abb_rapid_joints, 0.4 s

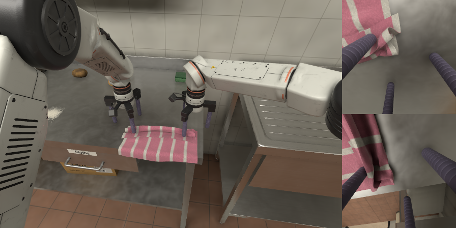R joints 111 13 65 75 88 91 -97, 674 -1 902, 0 1 -100, 83 56 1, 110. L joints 140 -4 -7 89 26 -59 10, 661 264 901, 0 0 -100, -7 100 0, 110. Torso joints 651. Camera 142 13 1417, 75 11 -65, 14 -99 0
T_ROB_R: MoveAbsJ [110.6,13.1,64.6,74.8,88.3,90.9,-96.6], vmax, fine, tool0;
T_ROB_R: g_MoveTo 109.7;
T_ROB_L: MoveAbsJ [139.5,-4.2,-7.3,89.4,26.5,-59.5,10.2], vmax, fine, tool0;
T_ROB_L: g_MoveTo 109.6;
Set_torso [650.8];

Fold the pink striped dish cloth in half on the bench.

T_ROB_R: MoveAbsJ [114.2,12.8,65.2,73.6,89.3,95.0,-99.4], vmax, fine, tool0;
T_ROB_L: MoveAbsJ [143.4,-4.3,-7.3,88.5,27.0,-64.6,12.5], vmax, fine, tool0;
